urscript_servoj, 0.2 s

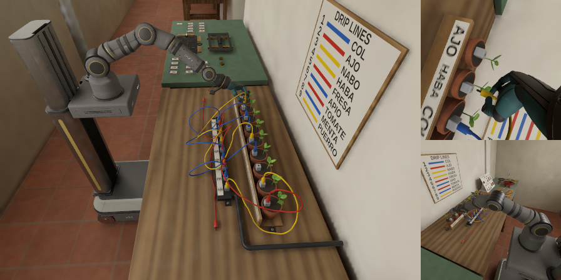R joints -11 59 -25 72 -4 -12 -41, 732 -98 951, 49 -68 -55, 81 58 1, 0, tips 15 31 90, 15 51 91, 5 38 53. Torso joints 593. Base. Camera 514 -1036 1613, 4 71 -70, 100 -5 0
servoj([-0.1911, 1.0307, -0.4298, 1.2648, -0.0651, -0.2034, -0.7216])
rq_move(254)
set_thumb([0.015, 0.031, 0.090])
set_index([0.015, 0.051, 0.091])
set_middle([0.005, 0.038, 0.053])
set_torso([0.593])
set_base([0.000, 0.000, 0.0000])

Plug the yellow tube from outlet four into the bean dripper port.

servoj([-0.1921, 1.0381, -0.4311, 1.2653, -0.0601, -0.2110, -0.7207])
rq_move(255)
set_thumb([0.016, 0.036, 0.087])
set_index([0.016, 0.047, 0.089])
set_base([0.000, 0.000, -0.0001])
